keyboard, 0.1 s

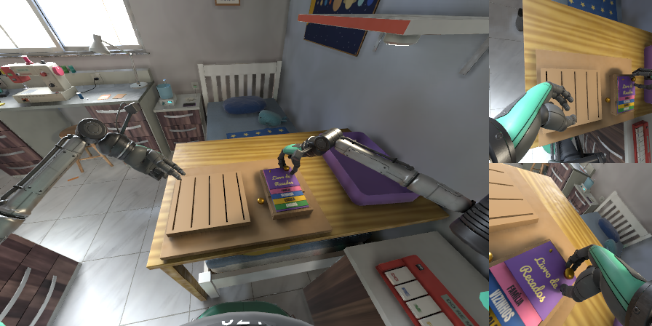R 176 471 468, 1 100 -1, -55 1 84, 35, tips 15 22 124, 24 72 125, 6 72 125, -10 41 63, -22 40 57. L -206 367 341, 82 45 -35, 11 -73 -67, 21, tips 11 -37 124, 21 -80 125, 4 -67 125, -10 -40 66, -22 -39 59. Base. Head -2 41. Camera 555, 0 69 73, 100 0 0

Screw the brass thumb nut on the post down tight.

R> d1 w1 q9
